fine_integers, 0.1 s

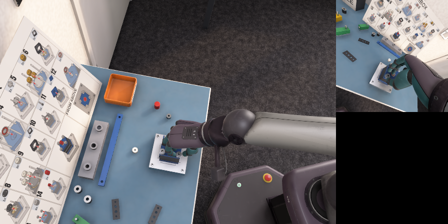R 448 -214 121, -1 1 -100, 90 -44 -1, 17, tips 15 31 124, 24 62 126, 7 63 125, -10 41 66, -21 39 60. Base. Camera 584 14 925, -15 -40 -91, -97 24 6
44754,-21423,12063,-26579,-16546,54,1652,1500,3092,12444,2375,6210,12559,663,6279,12541,-1027,4060,6569,-2128,3891,5958,0,0,0

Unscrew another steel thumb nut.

44832,-21313,12106,-28567,-12889,-81,1624,1507,3069,12441,2360,6263,12582,665,6286,12538,-1032,4073,6541,-2095,3882,5957,-14,6,0
